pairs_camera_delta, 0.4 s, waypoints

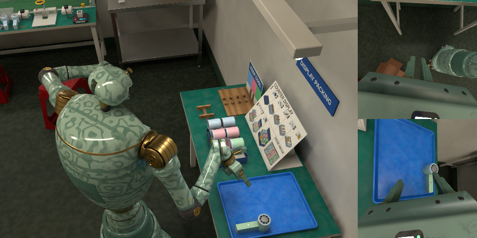R 297 283 1569, 58 74 33, 32 17 -93, 76. L -294 -127 1933, 45 65 62, -7 71 -70, 14. Base. Camera 1489, -2 -70 -71

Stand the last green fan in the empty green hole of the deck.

R: position x=+32 y=+42 z=-22 rotation rx=+11.2 ry=+6.2 rz=+21.1 | L: position x=+0 y=+0 z=+0 | base forward=+0 left=+0 turn_left=+0.0
